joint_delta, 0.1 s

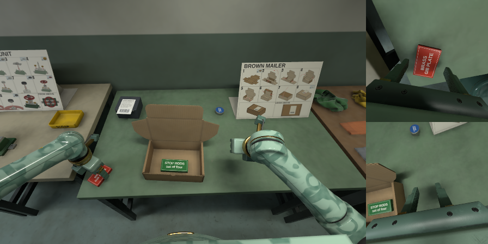R joints 9 33 -28 126 45 -107 80, 415 -233 158, 53 -5 -85, -11 -99 0, 40. L joints 30 53 -53 94 82 -90 32, 388 343 42, -1 0 -100, -46 -89 1, 85. Torso joints 438. Base. Camera 113 -3 671, 64 -3 -76, -4 -100 0

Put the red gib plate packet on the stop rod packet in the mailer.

L491478497460474531468500 B500500500
